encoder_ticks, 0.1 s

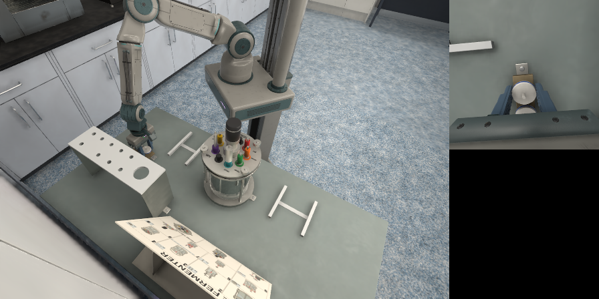R joints 5 61 26 103 -53 28 -69, 534 128 33, 0 0 -100, 81 58 0, 40. Torso joints 590. Base. Camera 471 856 840, -25 -58 -77, -93 37 3
2104,2744,2340,3226,1450,2369,1268,40,590,0,0,2048

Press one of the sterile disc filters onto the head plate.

2119,2686,2374,3257,1482,2403,1262,1,591,0,0,2048
